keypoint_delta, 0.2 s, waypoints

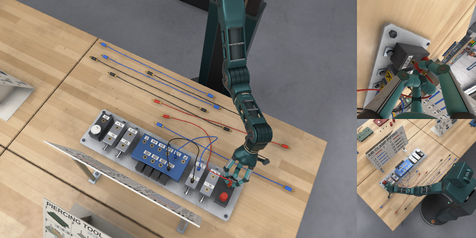R 231 1156 309, -40 65 -64, -31 -76 -58, 21, tips 0 29 107, 12 7 152, -12 7 152. Base. Camera 1233, 2 90 44, 100 -2 0

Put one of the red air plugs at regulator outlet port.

R500506500496488491505511508t500500499i486491491m515491491 B500500500
